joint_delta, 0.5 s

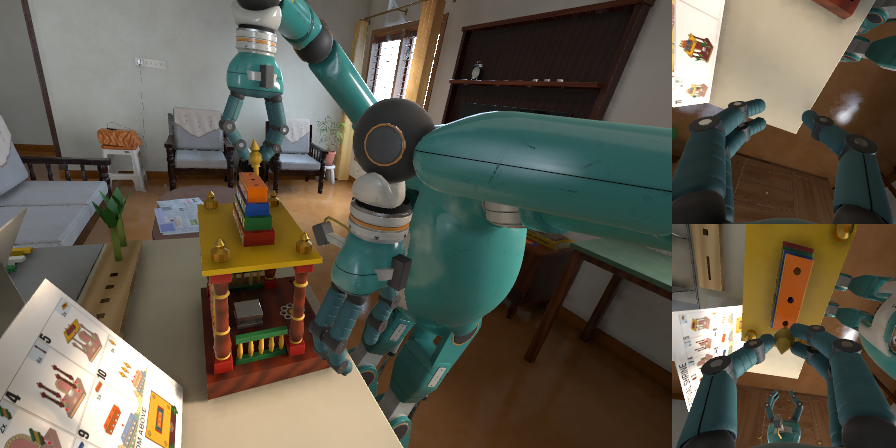R joints 142 32 -101 69 -44 91 44, 450 34 433, -1 0 -100, -96 -27 1, 16, tips 0 -19 145, 12 15 147, -12 14 146. L joints 91 96 -68 119 -74 89 -114, 381 340 272, 0 0 -100, -93 -36 0, 40, tips 0 29 145, 12 -28 146, -12 -28 146. Torso joints 469. Base. Camera 541 579 539, -40 -83 -38, -92 38 12

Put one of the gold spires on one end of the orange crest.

R494503499513496489502486t500504499i500495498m500496499 L500500500500500500500499t500500500i500500500m500500500 B500500500
